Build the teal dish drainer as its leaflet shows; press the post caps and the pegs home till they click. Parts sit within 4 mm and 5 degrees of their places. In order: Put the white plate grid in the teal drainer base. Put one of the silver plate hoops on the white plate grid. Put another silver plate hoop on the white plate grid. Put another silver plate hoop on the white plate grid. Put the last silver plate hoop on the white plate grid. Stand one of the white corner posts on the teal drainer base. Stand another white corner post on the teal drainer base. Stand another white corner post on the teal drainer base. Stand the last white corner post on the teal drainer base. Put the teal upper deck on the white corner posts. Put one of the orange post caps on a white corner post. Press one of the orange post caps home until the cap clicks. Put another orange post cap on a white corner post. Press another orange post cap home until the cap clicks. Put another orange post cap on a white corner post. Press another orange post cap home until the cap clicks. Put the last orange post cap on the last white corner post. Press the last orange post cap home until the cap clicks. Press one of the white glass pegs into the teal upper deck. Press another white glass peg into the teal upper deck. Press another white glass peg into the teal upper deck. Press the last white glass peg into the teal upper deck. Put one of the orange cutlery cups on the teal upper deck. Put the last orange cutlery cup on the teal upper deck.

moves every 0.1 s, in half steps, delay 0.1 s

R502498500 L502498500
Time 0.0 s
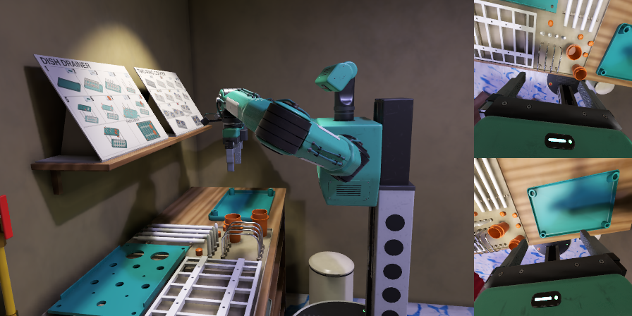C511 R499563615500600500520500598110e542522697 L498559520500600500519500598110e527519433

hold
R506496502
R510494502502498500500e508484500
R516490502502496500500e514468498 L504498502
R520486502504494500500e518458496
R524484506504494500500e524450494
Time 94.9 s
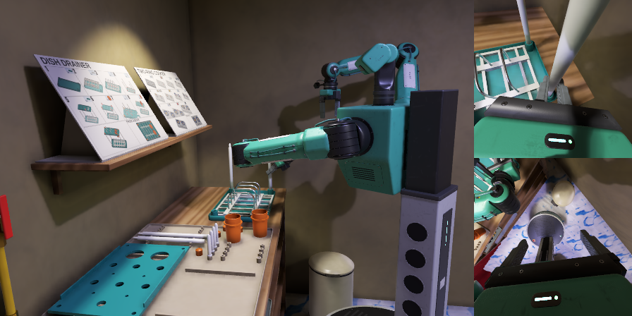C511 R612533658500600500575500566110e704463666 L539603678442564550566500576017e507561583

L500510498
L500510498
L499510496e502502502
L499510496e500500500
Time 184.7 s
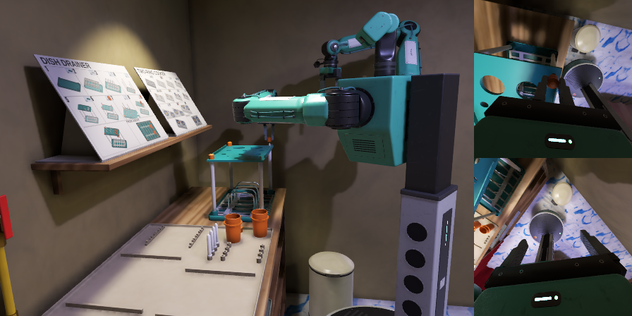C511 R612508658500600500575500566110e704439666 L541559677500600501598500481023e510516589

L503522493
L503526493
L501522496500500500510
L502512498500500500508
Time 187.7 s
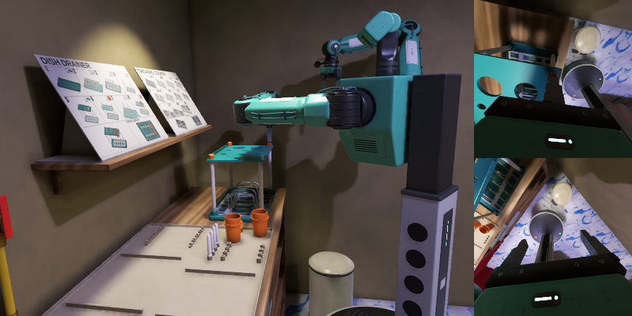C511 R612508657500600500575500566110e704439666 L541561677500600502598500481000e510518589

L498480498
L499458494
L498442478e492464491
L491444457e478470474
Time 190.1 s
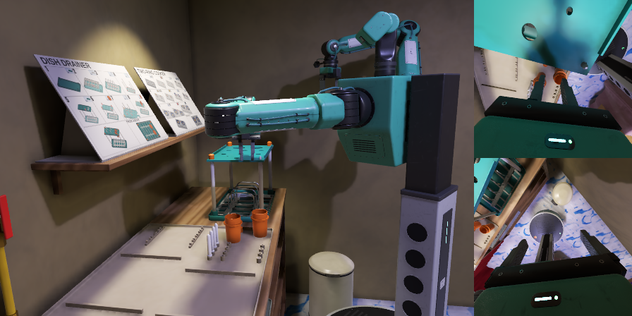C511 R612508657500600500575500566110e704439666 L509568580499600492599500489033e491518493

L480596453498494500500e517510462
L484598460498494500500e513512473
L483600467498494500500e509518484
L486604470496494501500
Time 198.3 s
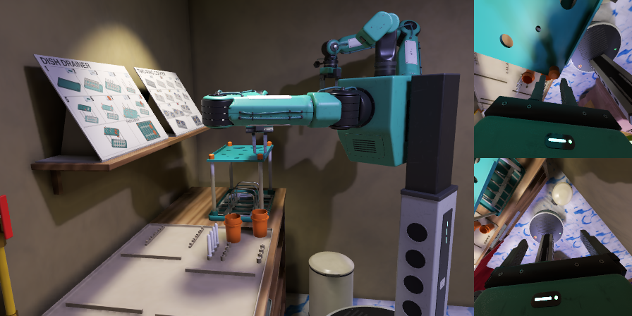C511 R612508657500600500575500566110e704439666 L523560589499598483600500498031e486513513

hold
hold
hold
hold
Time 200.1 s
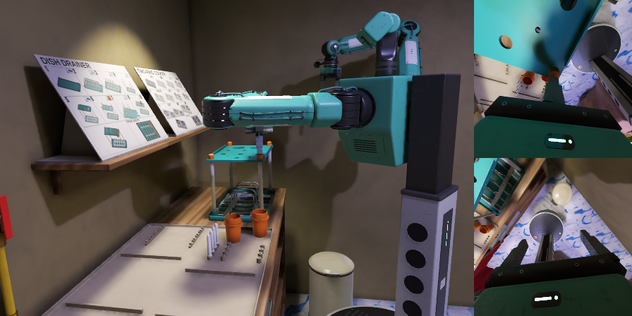C511 R612509658500600500575500566110e704439666 L522561589499599483600500498000e486513513

L500454490
L493474483502500502500
L478508472504498499500
L463538459504496499510
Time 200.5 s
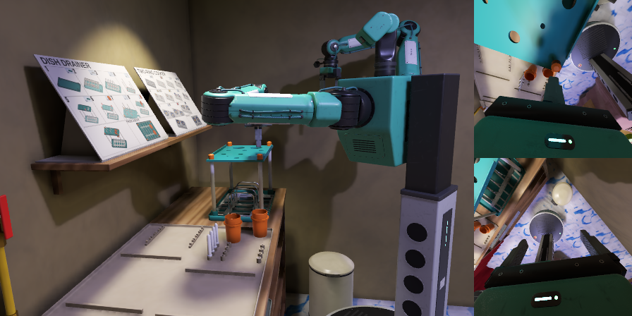C511 R612508658500600500575500566110e704439666 L521554588499599483600501498000e487510511

L454558444506496501508
L450566435506498501513
L449568431506498501500
L449568431506496501509
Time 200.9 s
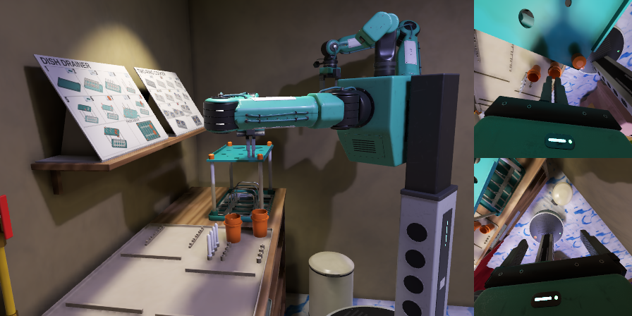C511 R611508658500600500575500566110e704439666 L512564577500599488600500501010e491515494

L449568431506496501500
L451566428506498501500
L451566430506498501500
L451566430504498501500
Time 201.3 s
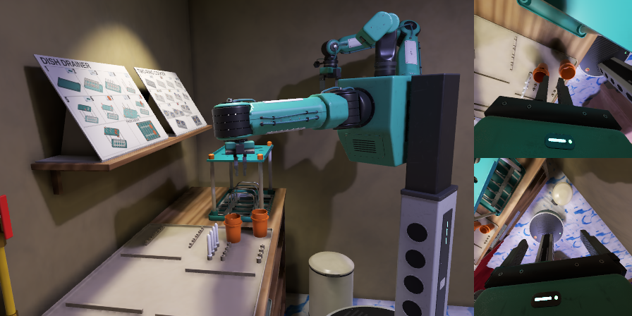C511 R611508657500600500575500566110e704439666 L501579563500600492600500503019e499518475

L451566430504498501500
L451566428506496501503
L451564430507496503500
L454562432505498503500
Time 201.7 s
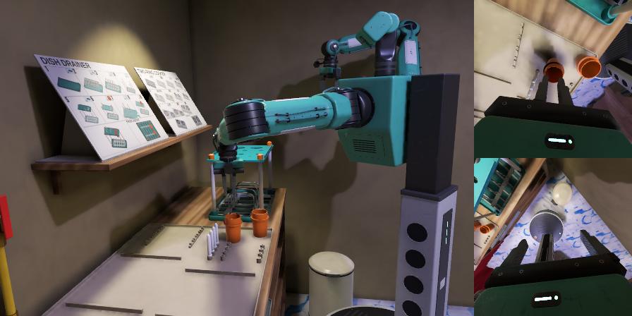C511 R611508657500600500575500566110e704439666 L490593549501600496600499505022e508517462

L459556439504498501500
L465546450504498501500
L476532464
L487518478
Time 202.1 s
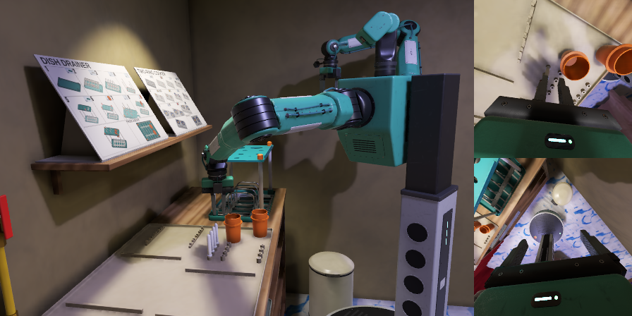C511 R611508657500600500575500566110e704439666 L480606536500600500600500507022e513515456

L494508489
L499502496
hold
hold
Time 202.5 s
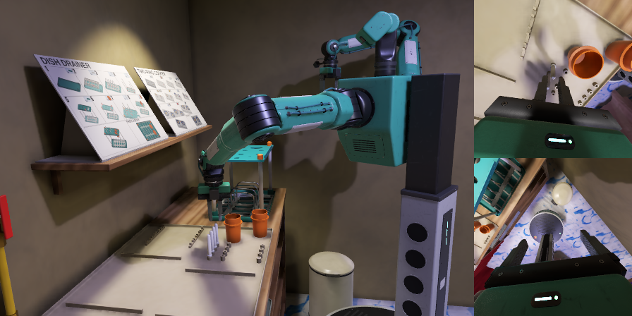C511 R611508657500600500575500566110e704439666 L478609533500600500600500507022e513515456

L502516502
L502536502
L502552502502500500500
L502558500
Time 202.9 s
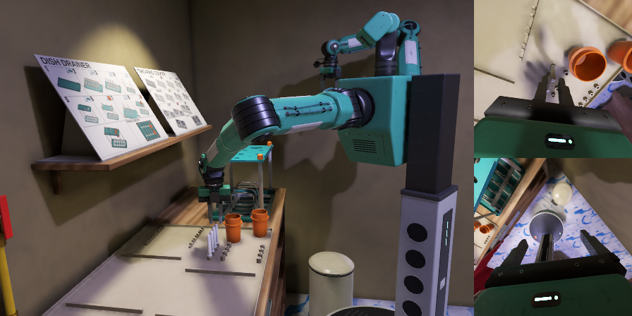C511 R611508657500600500575500566110e704439666 L478613533500600500600500507022e512516457

L502558500
L504554499
L504540499
L502526500
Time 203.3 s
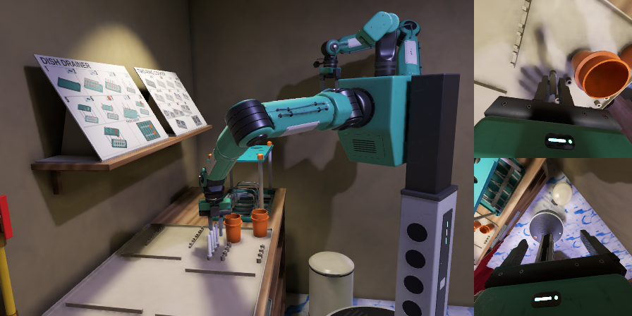C511 R611508657500600500575500566110e704439666 L478625533500600501600500507022e508519461

L502512500
hold
hold
L502496500500500500485
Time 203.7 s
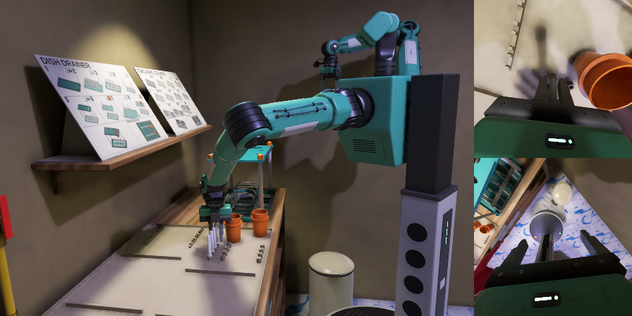C511 R611508657500600500575500566110e704439666 L478629533500600501600500507022e507520463

hold
hold
hold
hold
hold
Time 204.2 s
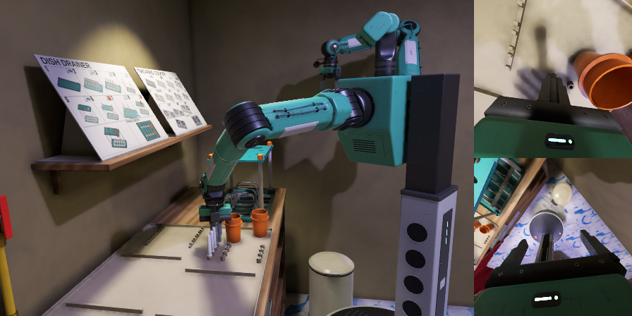C511 R611508657500600500575500566110e704439666 L478629533500600501600500507012e507520463

L502478500
L502458502
L502442502
L502434508
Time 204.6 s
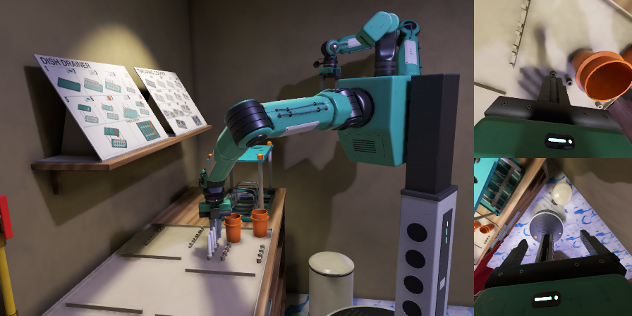C511 R611508657500600500575500566110e704439666 L478624533500600501600500507012e508519461

L500420522
L501410543
L500406559500502500500
L504408569
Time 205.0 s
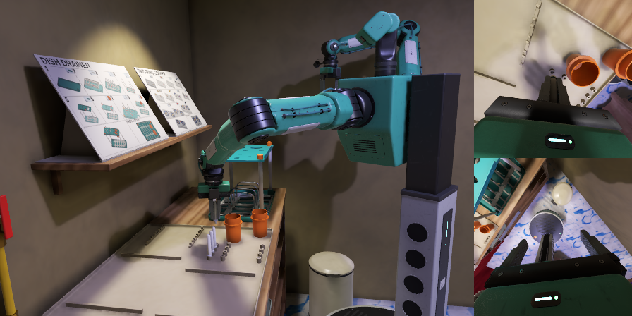C511 R611508657500600500575500566110e704439666 L478607539500600501600500507012e510516459

L507412574500502500500
L510416578
Re496500501 L512418579500502500500e462500553
L514420581500504500500
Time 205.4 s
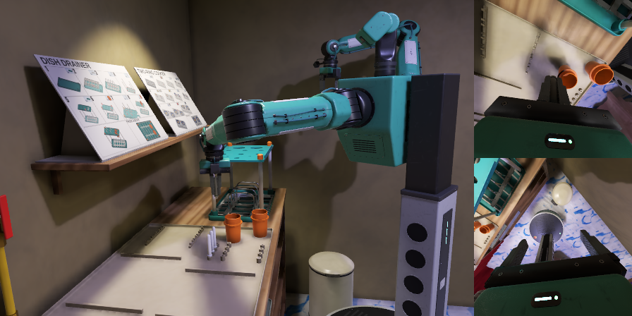C511 R611508657500600500575500566110e704439666 L479589555500600501600500505012e506518465

L515416585
L517420586
L517426584500502500500
L517426586
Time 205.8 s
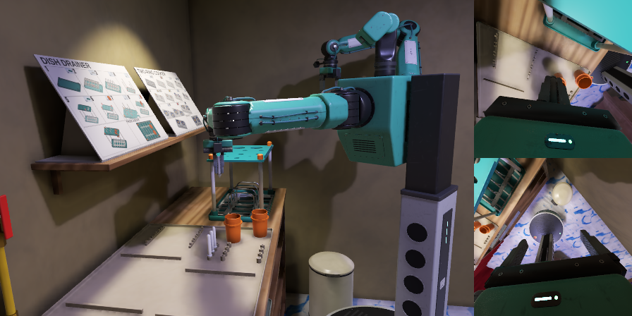C511 R611508658500600500575500566110e704439666 L482573572500600501600500503012e497517477

L516430591500502500500
L517436593500502500500
L520446598e472476602
L521454602500502500500
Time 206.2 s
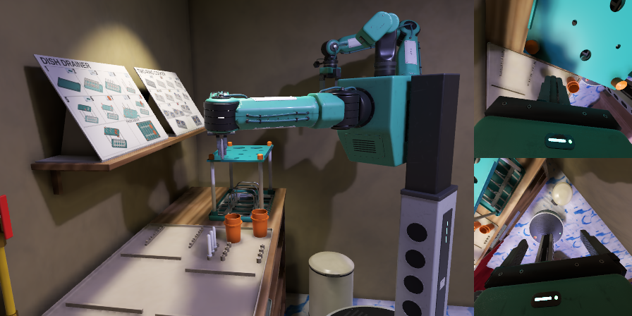C511 R611508657500600500575500566110e704438666 L485559591500600500600500501012e490514495

L521462604
L521472606502502500500
L522482608502502502500
L522490610500502502500
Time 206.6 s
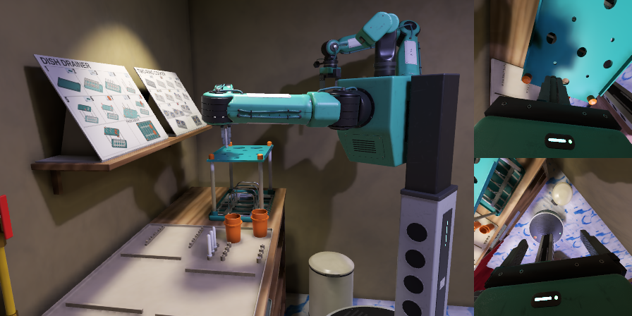C511 R611508658500600500575500566110e704439666 L489552613501600500600499500012e486510517

L522500608500502502500
L520510600e512494600
L515526576502502500500
L510536549
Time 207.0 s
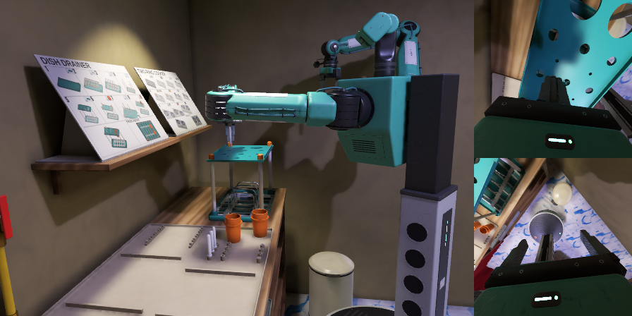C511 R612508658500600500575500566110e704439666 L493553635500600500600500499012e487509540

L506538521
L503528505
L502516498
L502506498
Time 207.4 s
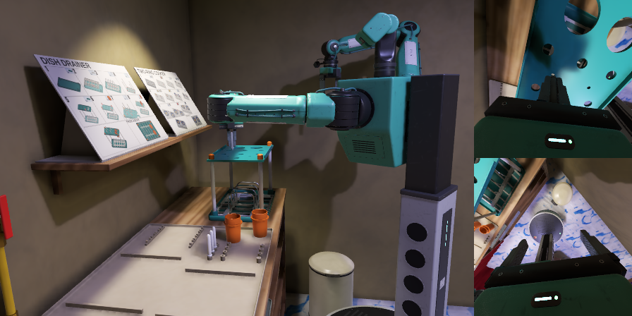C511 R612508658500600500575500566110e704439666 L494560640500600500600500498012e488512546

hold
L502500498
hold
hold
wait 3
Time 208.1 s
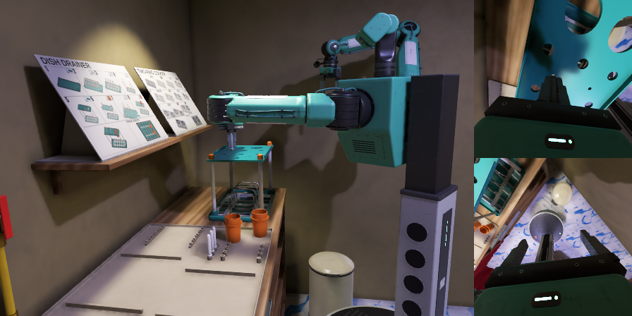C511 R612508658500600500575500566110e704439666 L494561639500600501600500498012e488512546

L502498498
hold
hold
L502498498
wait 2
L502500500
L504502499
L504506499
L502508500
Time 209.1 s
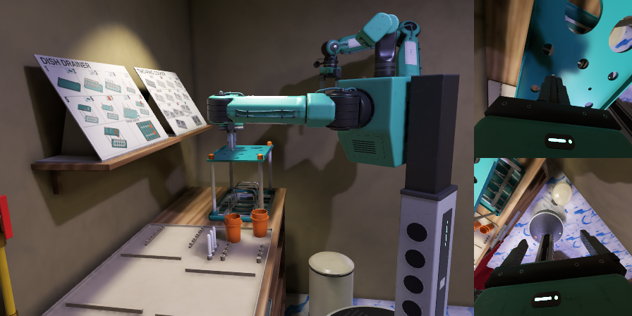C511 R612508658500600500575500566110e704439666 L494561639500600501600500498012e488513546

L502510498
L502510498
L502510498
hold
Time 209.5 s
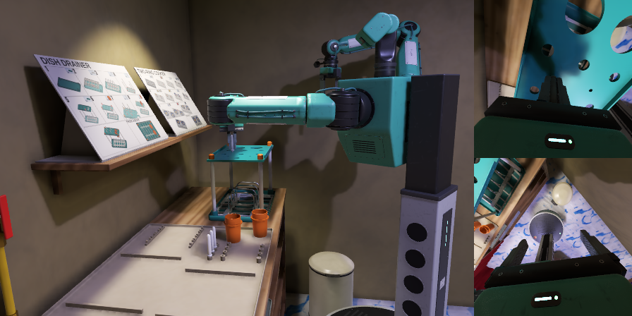C511 R612508658500600500575500566110e704439666 L494563640500600501600500498012e488513546

hold
L500516498
L500524498
L499530496
L499536496
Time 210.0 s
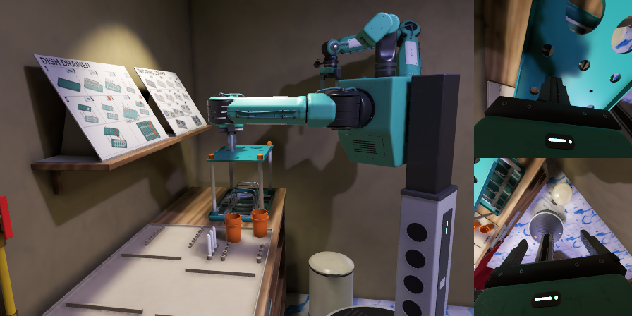C511 R612508658500600500575500566110e704439666 L494563640500600501600500498012e488514546

L497542496
L498542498
hold
L497542496
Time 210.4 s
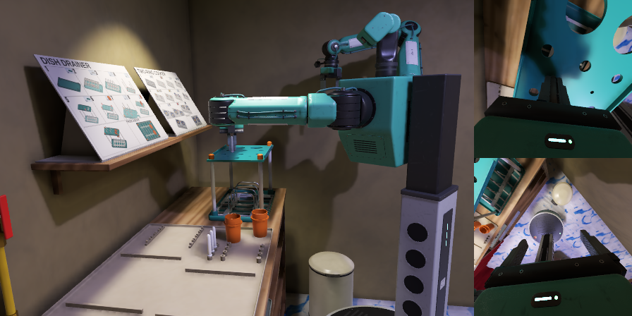C511 R612508657500600500575500566110e704439666 L494565640500600501600500498012e488515547

hold
hold
hold
L501520494
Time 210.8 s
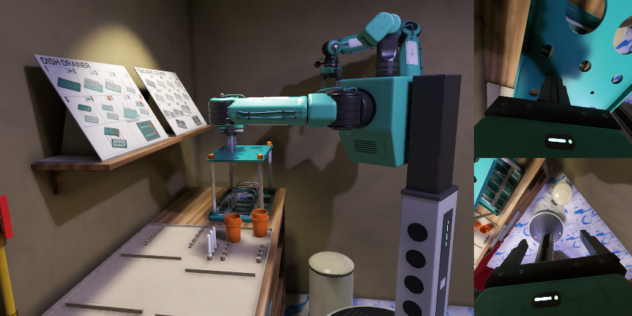C511 R612508657500600500575500566110e704439666 L494565640500600502600500498012e488515547

L503504493
L501498496
L503496495498500500510
hold
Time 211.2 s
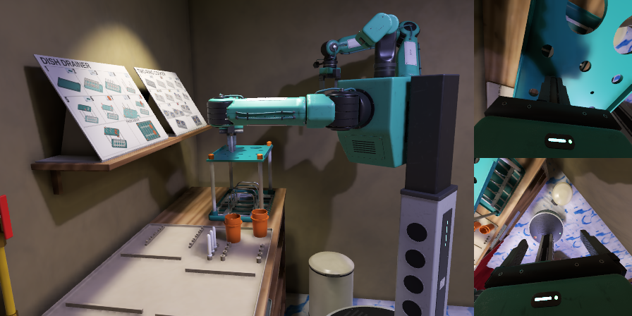C511 R611508658500600500575500566110e704439666 L494565640500600501600500498012e488515546

hold
hold
L502496500
L500482500e501488506
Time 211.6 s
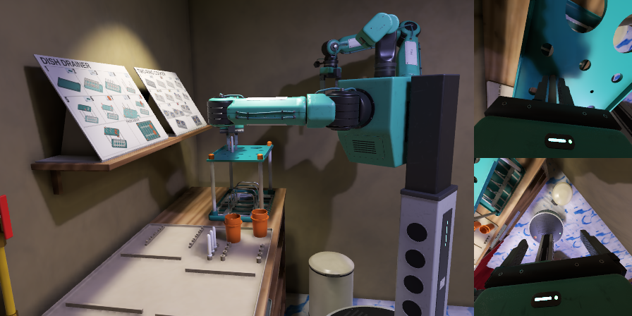C511 R612508658500600500575500566110e704439666 L494564639500600500600500498022e488515546

L500464500e501482506
Re495498503 L502450498e501476504
L504446497
L502444498
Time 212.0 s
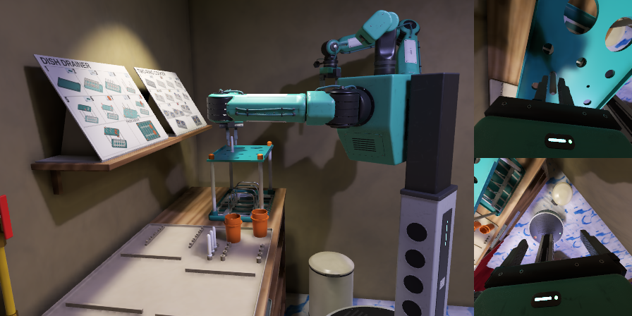C511 R612508658500600500575500566110e704438666 L494557639500600501600500498022e488511546

L502440500
L502444498
L501444494
L499458476
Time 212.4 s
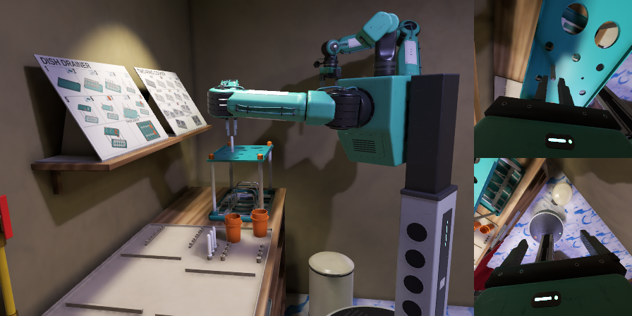C511 R612508658500600500575500566110e704438666 L494545639500600500600500498022e489506547

L495476454500498500500
L489504427e488502433
L487524407
L487538395500498500500
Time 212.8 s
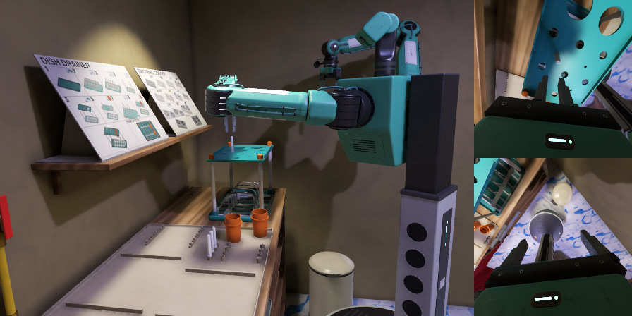C511 R612508658500600500575500566110e704439666 L492543628500600500600500499022e488505539

L487544396
L488550398500498498500
L488550400
L488552400500498500500
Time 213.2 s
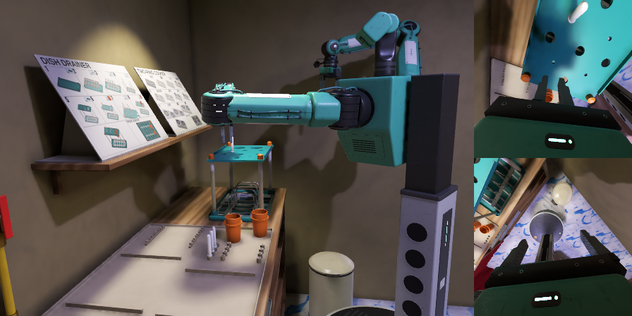C511 R612508657500600500575500566110e704439666 L489553607500600501600500500022e486510517

L488554402e518518407
L488558402498498500500e523514410
L489558404498496500500e525514411
L489560404e533516412
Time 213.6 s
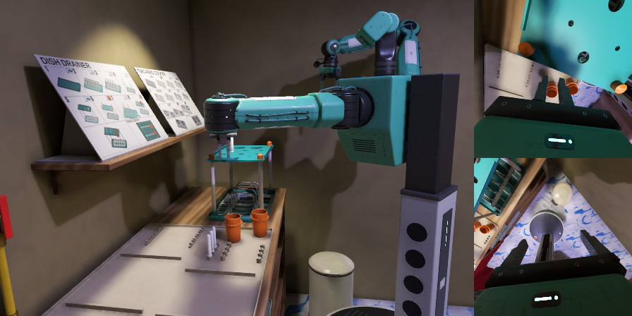C511 R611508657500600500575500566110e704438666 L486565587500600501600500502022e490514496

L487560407500498500500
L489562406500498500500
L490562408
L490562408500498500500
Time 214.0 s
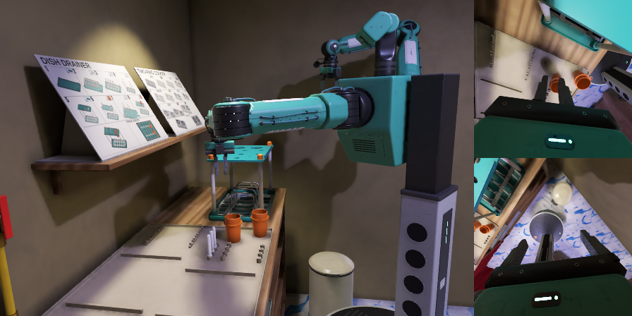C511 R611508657500600500575500566110e704438666 L483578567500600501600500504022e498517477

L490562408
L490562408498498500500
L490564410
L490564410500498502500
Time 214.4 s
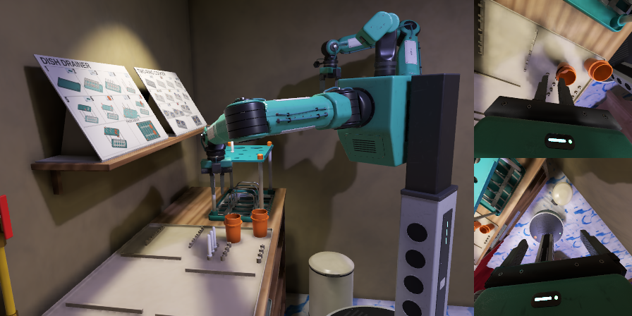C511 R611508657500600500575500566110e704438666 L480592548500600500600500505022e507517463

L490562410500496502500
L492554420
L492546432
L495532454
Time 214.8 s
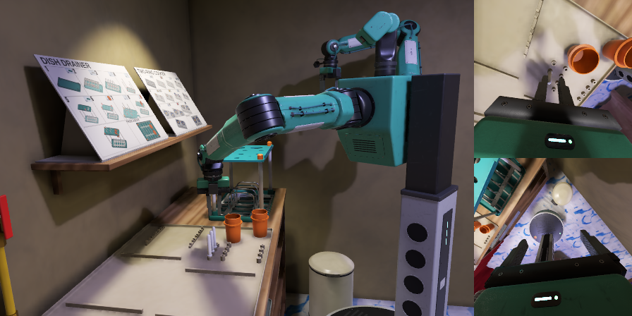C511 R611508657500600500575500566110e704439666 L477605531500600501600500507022e515514454

L498518472
L501508485
hold
L502498498
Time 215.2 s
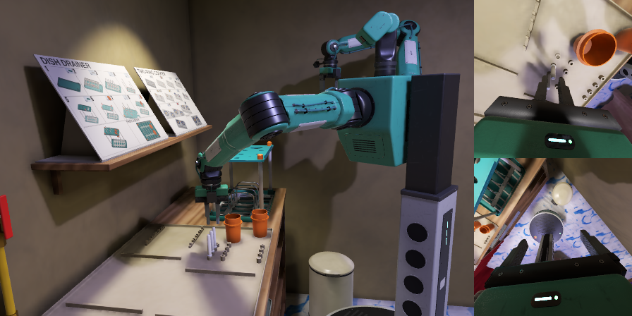C511 R611508657500600500575500566110e704439666 L477609525500600501600500507022e517513451

hold
hold
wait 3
L505498503
hold
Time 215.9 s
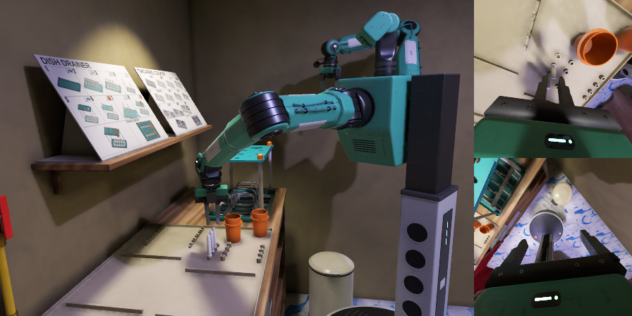C511 R611508657500600500575500566110e704439666 L476609525500600501600500507022e517513451

hold
hold
L502516500
L502536500
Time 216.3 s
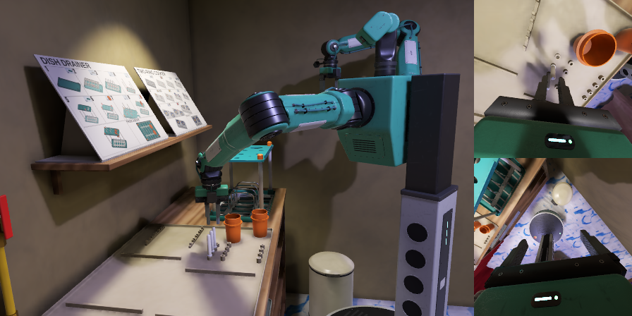C511 R611508657500600500575500566110e704439666 L477609525499600501600500507022e517513451

L502550500
L502556500
L502558500
L504554501
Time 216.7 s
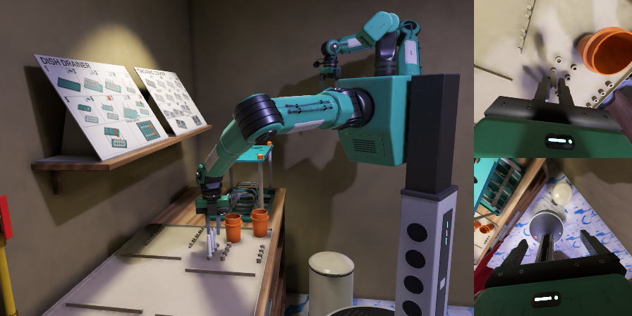C511 R611508657500600500575500566110e704439666 L477621525500600501600500507022e514515455

L504540499
L504526499500500500500
L502512500
hold
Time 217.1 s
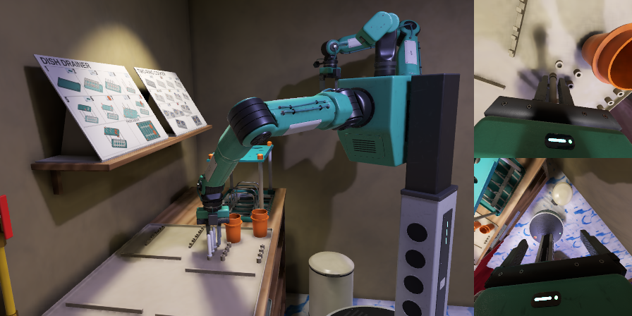C511 R611508657500600500575500566110e704439666 L477629526500600501600500507022e510517459

hold
L502496500500500500485
hold
hold
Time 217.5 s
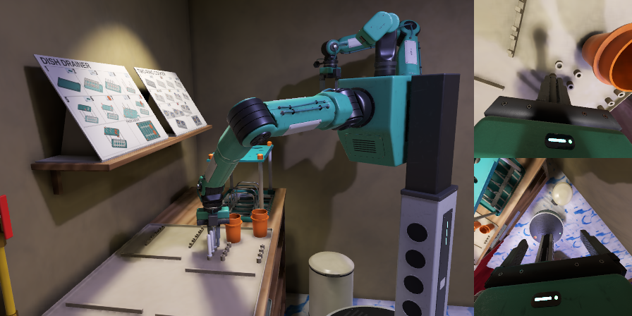C511 R611508657500600500575500566110e704439666 L477629525500600501600500507012e510517459

hold
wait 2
L502478500
L502456502
L503438504
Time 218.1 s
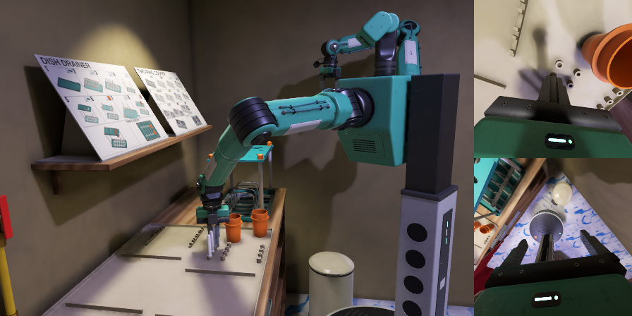C511 R611508657500600500575500566110e704439666 L476626525500600501600500507012e511517458

L506430507e520492476
L514418528e513496483
L522410551e503500495
L528408568500502500500e489502508
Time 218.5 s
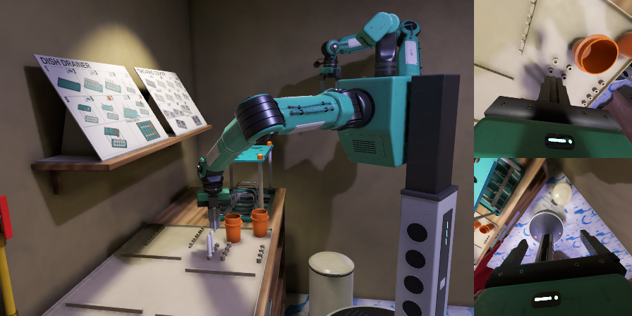C511 R611508657500600500575500566110e704439666 L478611529500600501600500507012e515515454

L531414573500504500500e481506518
L534414575e477508525
L536416576500502500500
L536418576500502498500
